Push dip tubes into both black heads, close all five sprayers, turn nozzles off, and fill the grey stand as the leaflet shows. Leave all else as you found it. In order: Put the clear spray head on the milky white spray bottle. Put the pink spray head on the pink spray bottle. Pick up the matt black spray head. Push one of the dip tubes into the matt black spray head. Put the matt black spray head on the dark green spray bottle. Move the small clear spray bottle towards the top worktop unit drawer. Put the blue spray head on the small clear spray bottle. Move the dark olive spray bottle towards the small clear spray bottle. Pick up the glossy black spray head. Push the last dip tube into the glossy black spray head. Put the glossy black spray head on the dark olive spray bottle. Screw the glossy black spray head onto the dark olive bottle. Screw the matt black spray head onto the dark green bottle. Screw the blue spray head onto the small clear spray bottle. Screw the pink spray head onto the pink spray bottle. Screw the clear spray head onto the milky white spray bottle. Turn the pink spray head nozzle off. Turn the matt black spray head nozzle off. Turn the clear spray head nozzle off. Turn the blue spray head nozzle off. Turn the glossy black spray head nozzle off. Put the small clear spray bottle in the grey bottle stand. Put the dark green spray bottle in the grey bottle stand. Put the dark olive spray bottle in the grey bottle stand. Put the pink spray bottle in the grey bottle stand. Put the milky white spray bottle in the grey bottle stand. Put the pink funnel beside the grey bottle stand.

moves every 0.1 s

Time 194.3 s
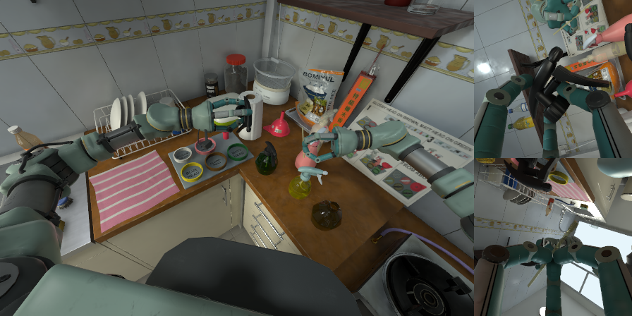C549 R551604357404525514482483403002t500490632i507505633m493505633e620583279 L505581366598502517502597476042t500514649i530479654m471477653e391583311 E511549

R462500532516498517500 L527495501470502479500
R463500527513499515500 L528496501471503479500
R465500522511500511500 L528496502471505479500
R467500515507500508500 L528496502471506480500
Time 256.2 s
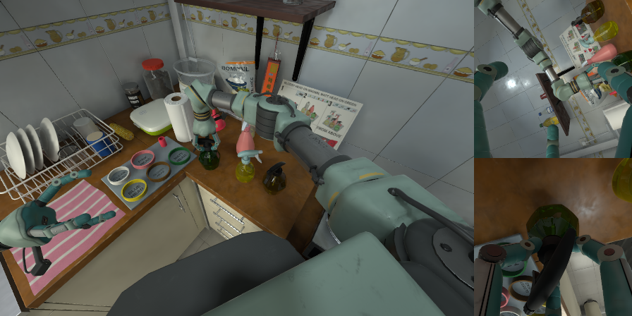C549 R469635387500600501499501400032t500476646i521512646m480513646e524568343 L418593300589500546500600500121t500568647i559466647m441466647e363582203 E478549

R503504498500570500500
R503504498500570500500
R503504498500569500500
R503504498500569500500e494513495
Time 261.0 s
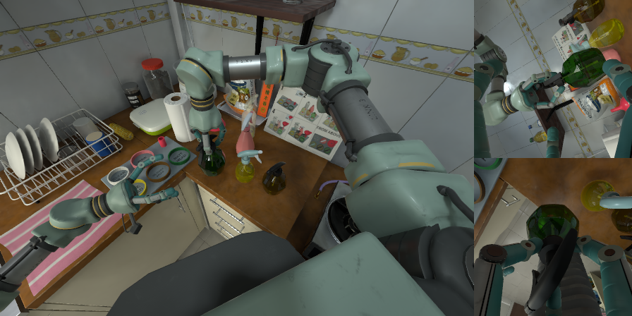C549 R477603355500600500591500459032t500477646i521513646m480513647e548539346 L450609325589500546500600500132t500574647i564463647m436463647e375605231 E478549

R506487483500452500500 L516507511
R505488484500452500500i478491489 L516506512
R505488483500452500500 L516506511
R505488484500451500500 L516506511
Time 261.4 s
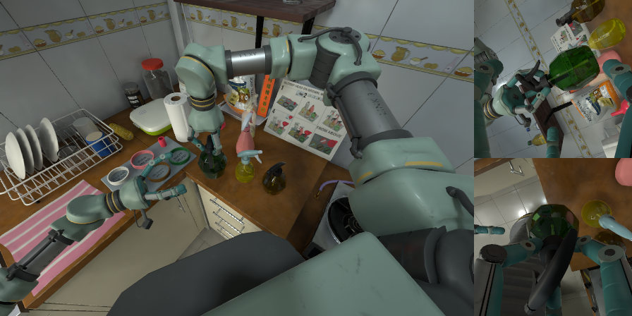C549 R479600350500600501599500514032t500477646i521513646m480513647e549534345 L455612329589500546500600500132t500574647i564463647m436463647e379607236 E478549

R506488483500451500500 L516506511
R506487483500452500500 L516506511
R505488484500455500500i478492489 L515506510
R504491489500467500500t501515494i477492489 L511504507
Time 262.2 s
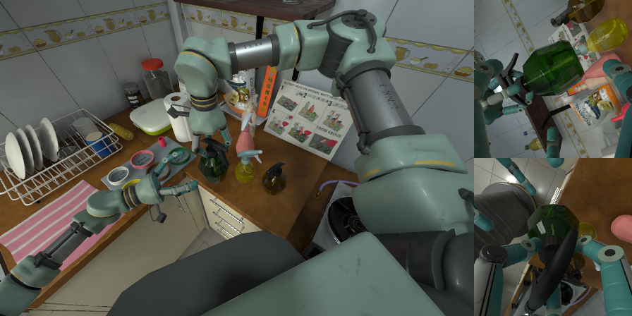C549 R481596344500600500565500576032t500477646i521514646m480514647e551528344 L462615334589500546500600500132t500574647i564463647m436463647e383610242 E478549

hold
hold
hold
R500498498
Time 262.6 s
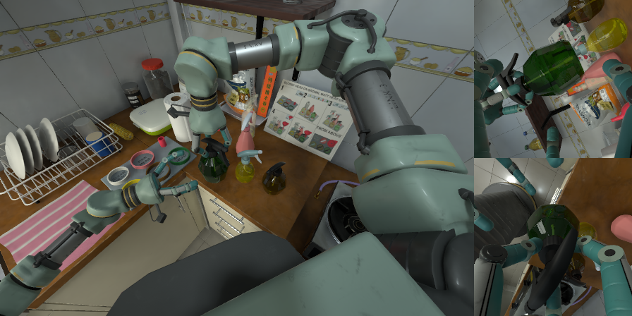C549 R481595344500600500565500576032t500477646i521514646m480514647e551528344 L461615334589500546500600500132t500574647i564463647m436463647e383610242 E478549

hold
hold
hold
L517499506
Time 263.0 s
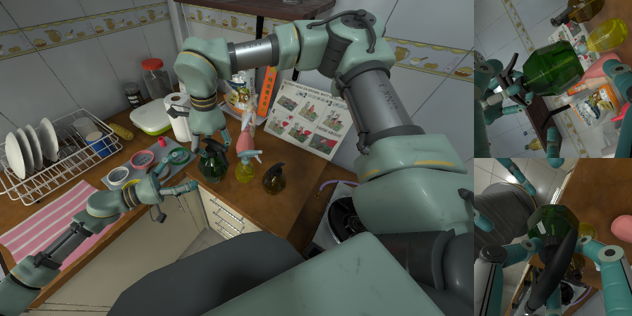C549 R481596344500600500565500576032t500477646i521514646m480514647e551528344 L461615334589500546500600500132t500574647i564463647m436463647e383610242 E478549

L532500513
L541500518
Rt501514494i478492490m526487485 L540500518
L534498516
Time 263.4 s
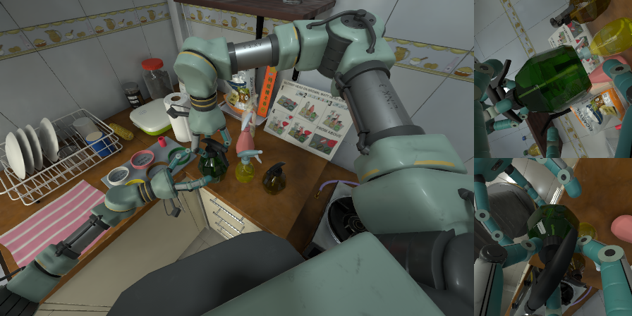C549 R481596344500600500565500576032t500477646i521514646m480514647e551528344 L472616340589500546500600500132t500574647i564463647m436463647e388612249 E478549

L527498512
Rt501514494i476492489 L517498506
L508498502
hold
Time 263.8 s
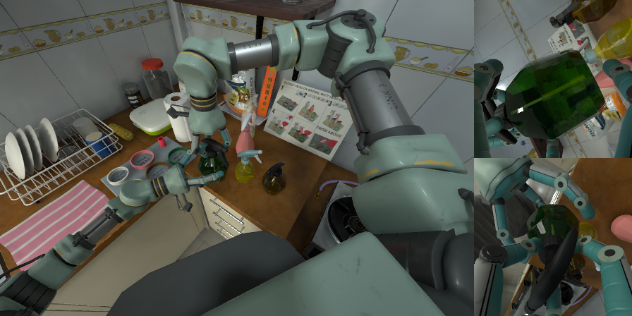C549 R481596343500600500565500576032t500477646i521514646m480513647e551528344 L479616343589500546500600500132t500574647i564463647m436463647e392612254 E478549

hold
hold
Lt500494500i496502500m503502500
Lt500493500m504502500
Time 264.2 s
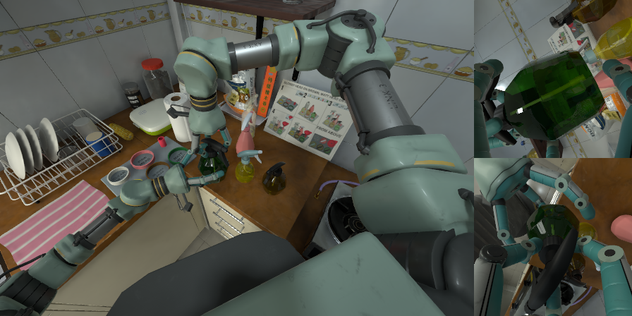C549 R481596343500600500565500576032t500477646i521514646m480513647e551528344 L479616343589500546500600500130t500573647i564463647m437463647e392612254 E478549

Li496502500m504502500
Li496502500m504502500
Li496503500m504502500
Rt501513494i477492489 Lt500499500i496503500m504503500
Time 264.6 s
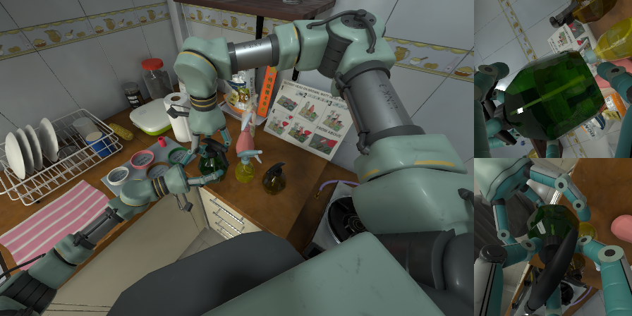C549 R481596343500600500565500576032t500477646i521514646m480513647e551528344 L479616343589500546500600500117t500567647i557467647m443467647e392612254 E478549

Lt500498500i496503500m504503500
Lt500497500i496502500m504503500
Lt500497500i496502500m504502500
Lt500496500i496502500m504502500
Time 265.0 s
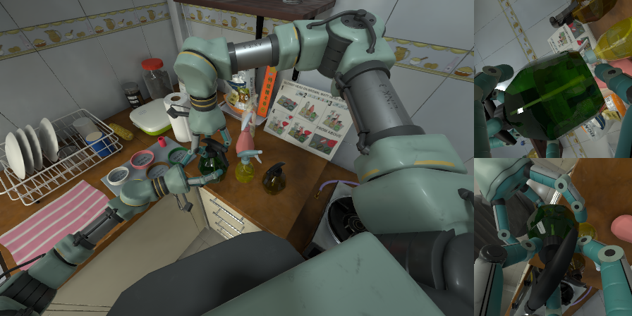C549 R481596343500600500565500576032t500477646i521514646m480513647e551528344 L479616343589500546500600500108t500564647i553470647m447470647e392612254 E478549

Li496502500m504502500
Lt500496500i496503500m504502500
Lt500496500i495503500m504502500
Rt501513495 Lt500496500i499500500m504502500
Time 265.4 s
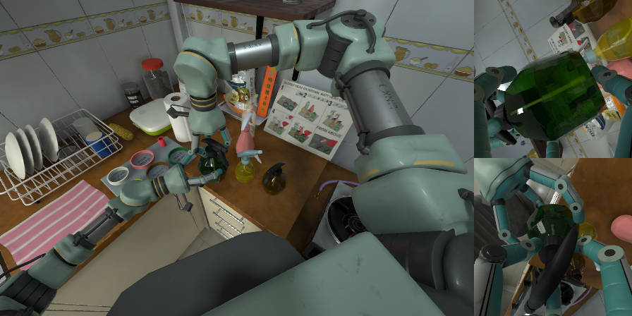C549 R481596343500600500565500576032t500477646i521514646m480513647e551528344 L479616343589500546500600500100t500559647i550472646m450471647e392612254 E478549

Lt500496500m499500500
Lt500496500m499500500
Li493504500m507504500
Lt500487499i480512498m521512498
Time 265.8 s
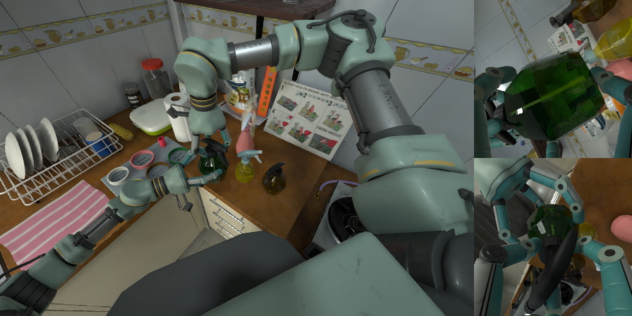C549 R481596343500600500565500576032t500477646i521514646m480513647e551528344 L479616343589500546500600500097t500557647i550472646m451472647e392612254 E478549

Lt500476498i467519494m532518494
Rt501513494i476491488m527487484 Lt500473497i464520492m535520492
Rt501513494 Lt500473496
Rt501513494 Lt500474496
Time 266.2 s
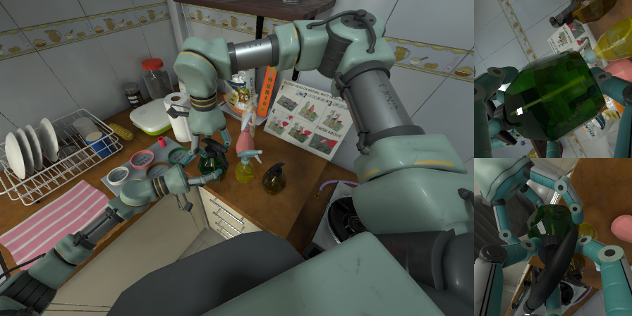C549 R481596343500600500566500576032t500477646i521514646m480513647e551528344 L479616343589500546500600500094t500555647i548473646m452473647e392612254 E478549

Rt501513495i476492489 Lm535519492
Rt501513495
Rt501513495
Rt501513494
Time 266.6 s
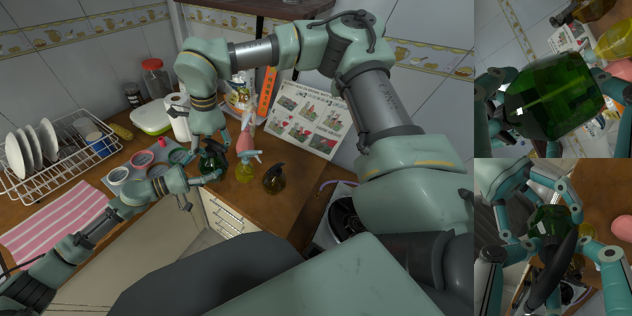C549 R481596343500600500566500576032t500477646i521514646m480513647e551528344 L479616343589500546500600500094t500555647i548473646m452473647e392612254 E478549

Rt501513494m527488484
Rt501513494
Rt501513495
Rt501513495
Rt501512495
Rt501513495
Rt501513495
Rt501513495
Rt501513495 Lm535518491
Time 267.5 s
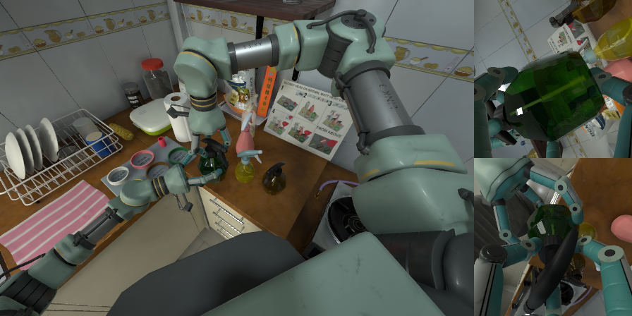C549 R481596343500600500566500576032t500477646i521514646m480513647e551528344 L479616343589500546500600500094t500555647i548473646m452473647e392612254 E478549

Rt501513495
Rt501512495
Rt501512495
Rt501512495
Rt501512495i477491489
Rt501512495
Rt501512495
Rt501512495
Rt501512495
Rt501512495
Rt501512495
R500498499500511500500t501518491i468486480m532485478
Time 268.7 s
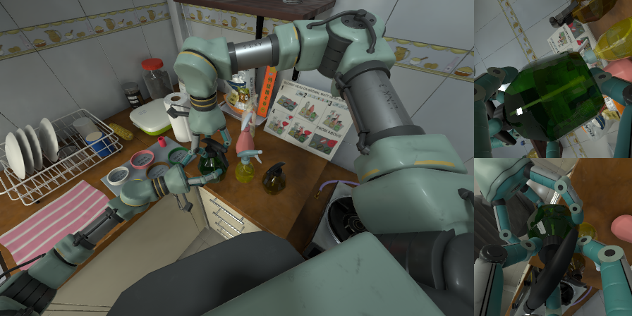C549 R481596343499600500566500575032t500477646i521514646m480513647e551528344 L479616343589500546500600500094t500555647i548473646m452473647e392612254 E478549

R500498499500532500500t501519491i466485479m534484477
R500498499500551500500t501519491
R501498499500562500500t501519491i469487482m533483477
R501498499500566500500t501519491i469488483
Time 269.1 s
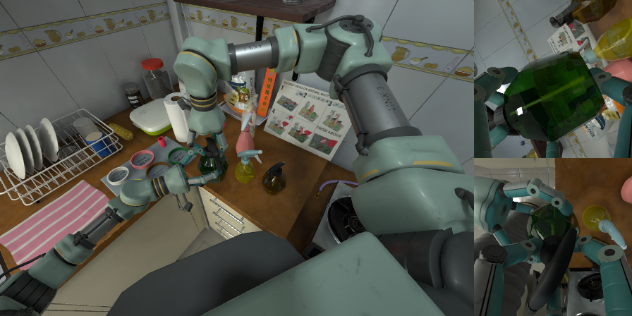C549 R480596344500600500596500528032t500477646i521513646m481514646e551530344 L479616343589500546500600500094t500555647i548472646m452473647e392612254 E478549

R501498499500567500500t502519491i468488482
R501498498500567500500t502519491i467488481 L500498498
R501498498500567500500t502519491 Lm536518491
R500498498500567500500t502519491m533482477e498515503
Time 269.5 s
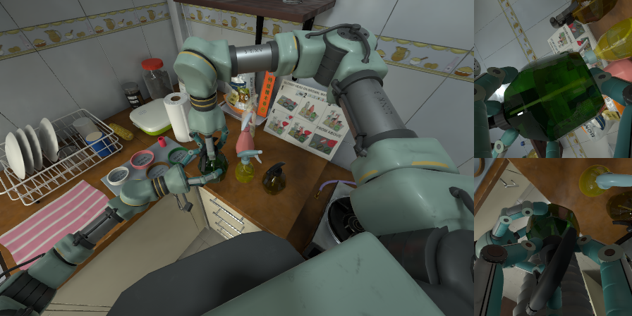C549 R481596344500600500588501453032t500477646i521513646m481514646e551534345 L479616343589500546500600500094t500555647i548473646m452473647e392612254 E478549

R500498499500567500500t502519491i468488482
R501498499500565500500t502519491
R501499499500559500500t502519491i468489482
R501499499500555500500t502519491m531481477
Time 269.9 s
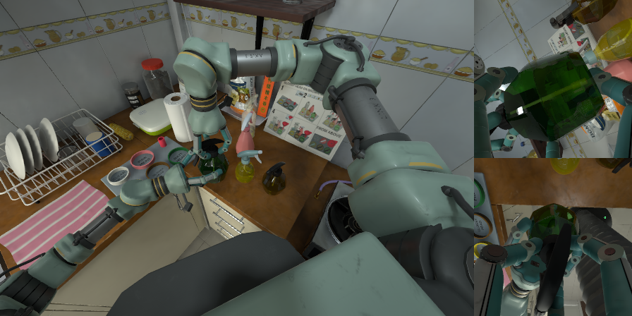C549 R480596344500600500535501406032t500477646i524511647m485517645e551538346 L479616343589501546499600500094t500555647i548473646m453473647e392612255 E478549

R501498498500552500500t502519491i465491481m528479478
R501498498500551500500t502520491i463493481m526477479
R501498498500551500500t502520491i463494481m524477480
R501498498500543500500t502520491i462495481m524476480
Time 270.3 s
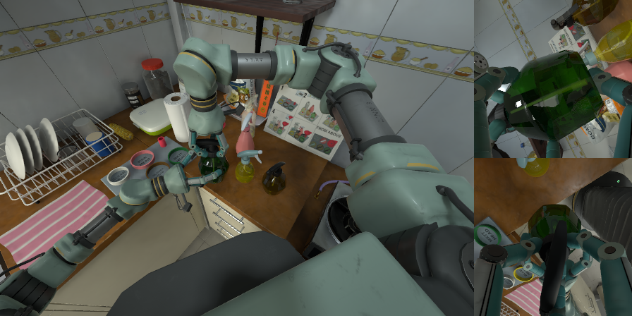C549 R480596344500600501485501401032t500477646i525509647m488517645e551542346 L479616343590501545500600499092t500554647i548473646m453474647e392612255 E478549

R501498498499528500500t502521490i461496480m522475480
R501499498t502522489i459498479 Li466518493m536515491
R501499498t502523488m519474481
Rt503523488i460500480m518473481
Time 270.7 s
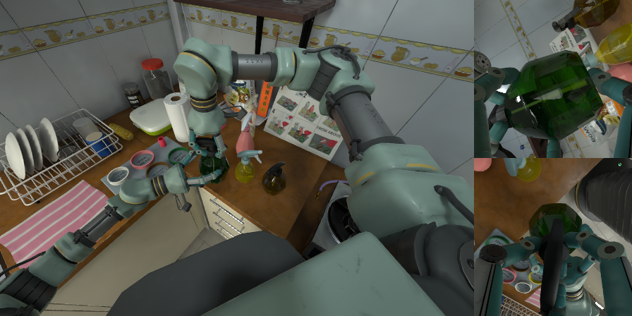C549 R480596344499600502465501406032t500475647i526508646m490517644e551543347 L479616342590500543500600499092t500554646i547473645m452474647e392612255 E478549

Rt503523488i459501480m518472481
R501498498498503499500t502523489i460502481m516472482
R501498498499497499500t502521490i462502483m514473484
R501498498499490499500t502521490i464502485m512473486
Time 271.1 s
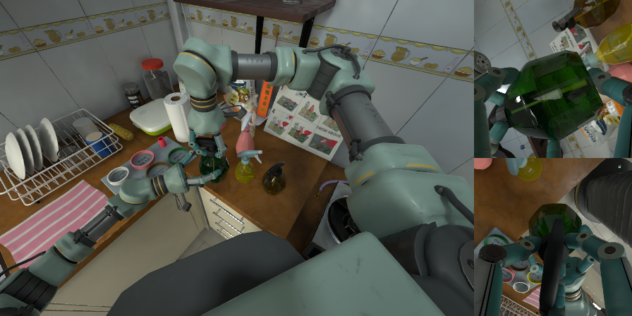C549 R480596344499600502469501405031t500475647i525509646m488516645e551543347 L479616343590500543500600499092t500554646i547474646m452474647e392612255 E478549

R501499498499484499500t502520491i466502486m511474487 Lm538514490
R501499498499482499500t502520491i467501486m511474487
R500499498499487499500t502519491i469500486
Rt502519492i470496486
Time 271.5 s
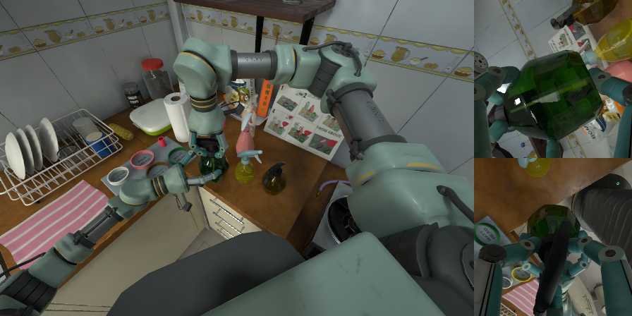C549 R481596344500600501489501401031t500476647i520515646m484513645e551541346 L479616343589500545500600500092t500554646i548474646m453474647e392612255 E478549

R500498499t502518492i472495487m514476487
Rt502518492i474494487m514476487 Li464516493m536515491
Rt502518492
Rt502518492
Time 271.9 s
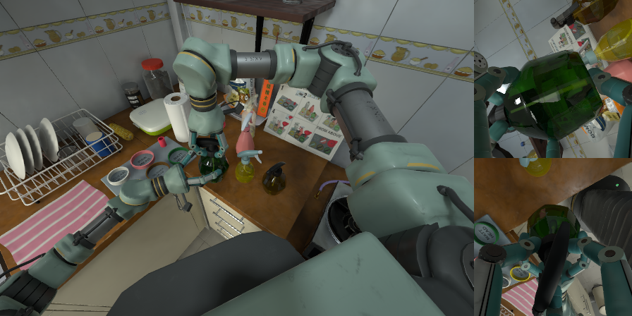C549 R481596344500600501490501401031t500475647i520515646m484513645e551541346 L479616343589500545500600500092t500554646i548474646m453474647e392612255 E478549

Rt502518492i475493488m513476488 Lt500487499i482509499m519508498
Rt502518492 Lt500501500i500501500m501500500
Rt502518492 Lt500502500i501500500m499499500
Rt502519492i476493488 Lt500502500i502499500m498498500
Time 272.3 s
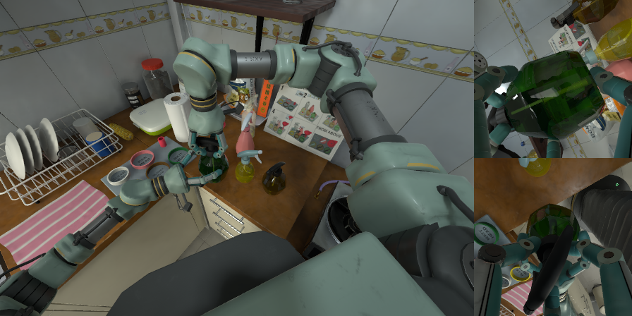C549 R481596344500600501489501401031t500475647i515517645m479509646e551541346 L479616343589500546500600500098t500557646i550473646m450473647e392612255 E478549

Rt502519492i481491490m518480487 Lt500502500i502498500m498498500
Rt502519492i487488492m522483486 Lt500507500i506496500m495496500
Rt502519491i491486493m524486486 Lt500514500i511492501m492494500
Rt501519491i491485493m524487486 Lt500509500i508494500
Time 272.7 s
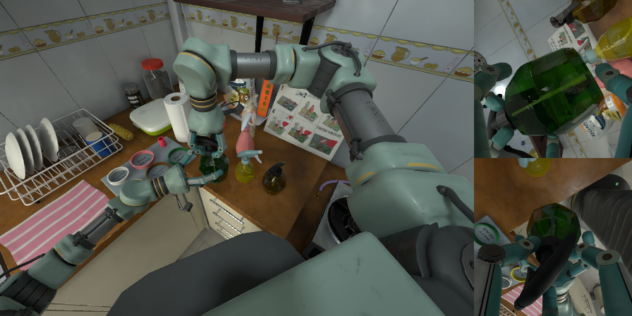C549 R481596344500600501488501401032t500474647i513517645m477507646e551541346 L479616343589500546500600500117t500568647i558467647m444468647e392612254 E478549

Rt501520491i491485493m524487486 Lt500503500i503497500m496497499
Rt501520492m523487487
Rt501520491i489485492
hold
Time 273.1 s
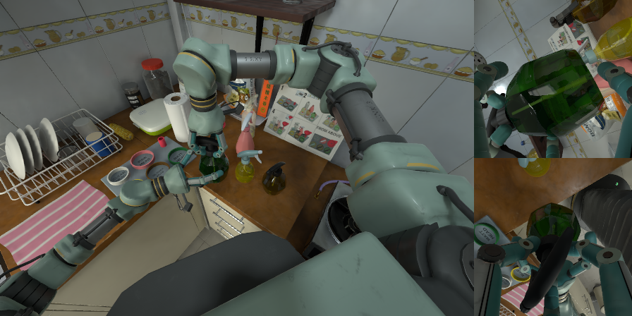C549 R481596344500600501488501401031t500474647i516515645m479509646e551541346 L479616343589500546500600500120t500568647i559466646m442466647e392612254 E478549

hold
Rt501520491i487484491m520487488
hold
hold
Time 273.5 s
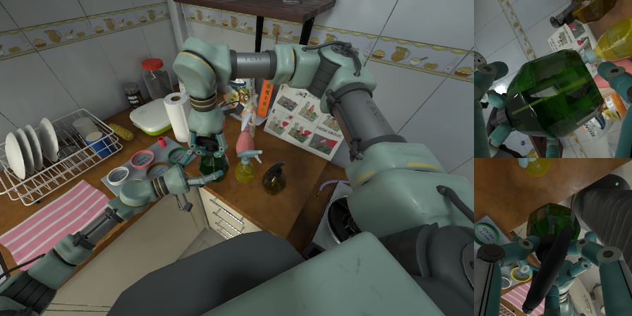C549 R481596344500600501488501401031t500474647i517514646m481510645e551541346 L479616343589500546500600500120t500568647i559466646m441466647e392612254 E478549

hold
Rt501521491i487484491m519487489
L492498495
L478498487
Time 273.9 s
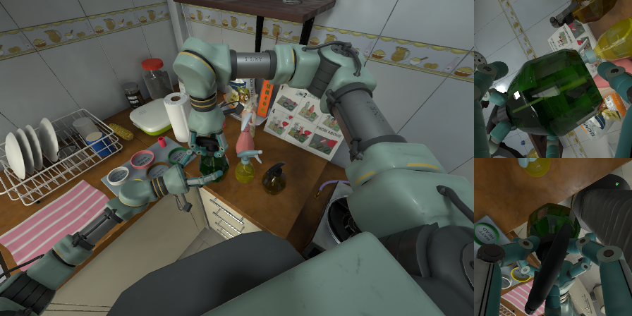C549 R481596344500600501488501401031t500473647i519513646m482510645e550541346 L478616342589500546500600500120t500568647i559466646m441466647e392612254 E478549

Rt501521491i485483491m517487490 L463498480
L456496476
R497505507500496501500 L450492475
R492518523501488501500t501521491i484483490m515486491 L446486474
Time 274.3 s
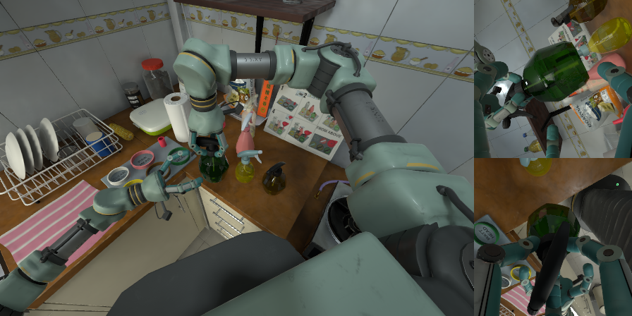C549 R480597345500600500491500400031t500474647i520512646m483511645e551542347 L463615335589500546500600500120t500568647i559466646m441466647e384610244 E478549

R489530539501482501500 L442481475
R487537548502478500500 L441476476
R486539550502477500500t501521491i483483489m513486491 L440473477e476478469
R486539550503476501500 L440472476
